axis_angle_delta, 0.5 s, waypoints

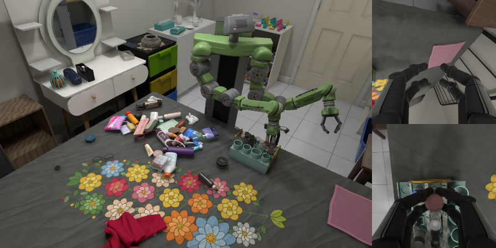R 472 295 166, 8 20 -98, 86 -51 -4, 2, tips 19 -8 144, 18 11 143, -18 17 146, -18 -15 146. L 402 634 253, 70 12 -71, 25 88 40, 24, tips 18 20 147, 18 -20 147, -18 -20 147, -18 20 147. Base. Camera 1621 -142 1163, -78 -7 -62, -11 99 3

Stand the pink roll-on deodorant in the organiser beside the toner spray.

right position: 0.0 0.0 -1.0; rotation: 0.67 -0.69 -0.26 0.3; gripper: 0.0; thumb: -0.1 0.8 -0.4; index: 0.0 -1.3 -0.6; middle: 0.0 -2.3 -1.0; ring: 0.0 2.2 -1.1
left position: -0.1 0.1 0.0; rotation: -0.34 -0.93 0.12 0.3; gripper: 2.4; thumb: 0.0 0.0 0.0; index: 0.0 0.0 0.0; middle: 0.0 0.0 0.0; ring: 0.0 0.0 0.0
base: 0.0 0.0 0.0
